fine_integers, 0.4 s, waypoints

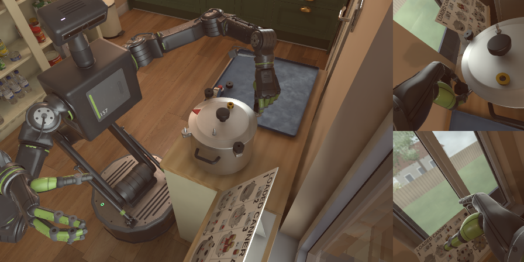R 477 -340 412, 69 68 -25, 72 -66 20, 96, tips 15 -12 123, 21 106 124, 4 106 125, -13 107 122, -28 104 102. L 550 277 191, 0 1 -100, -67 74 0, 16, tips 18 -25 124, 16 -68 125, 7 -44 66, -10 -41 58, -21 -41 53. Base. Camera 815 -396 898, -41 50 -77, 80 60 -4
47719,-34027,41167,-19752,-10601,-16718,9600,1496,-1205,12306,2111,10568,12423,395,10636,12531,-1254,10672,12161,-2816,10438,10221,55008,27679,19133,-11229,29313,91,1553,1785,-2545,12406,1607,-6843,12494,664,-4352,6552,-990,-4070,5818,-2145,-4059,5299,0,0,0

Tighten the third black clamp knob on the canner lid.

47677,-34036,41191,-19743,-10594,-16727,9600,1492,-1200,12307,2112,10562,12425,393,10631,12533,-1256,10666,12164,-2816,10434,10224,54900,27609,19096,-6582,30713,112,37,1846,-5886,11093,2045,-3551,11101,665,-4452,6243,-996,-4134,5695,-2122,-4103,5189,-3,0,-1
